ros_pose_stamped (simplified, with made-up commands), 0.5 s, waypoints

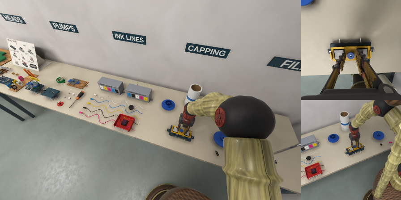R 503 235 75, 0 -1 -100, 22 -98 1, 35. Base. Camera 42 234 934, 53 32 -78, 52 -86 0
pose: {position: {x: 0.5034, y: 0.2349, z: 0.0746}, orientation: {x: 0.994, y: 0.109, z: -0.001, w: 0.003}}
gripper: {position: 0.0353}
base: {forward: 0.0000, left: 0.0000, turn_left: 0.000}

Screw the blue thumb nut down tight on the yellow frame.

pose: {position: {x: 0.5034, y: 0.2349, z: 0.0744}, orientation: {x: 0.994, y: 0.108, z: -0.001, w: 0.003}}
gripper: {position: 0.0203}
base: {forward: 0.0001, left: 0.0000, turn_left: 0.000}
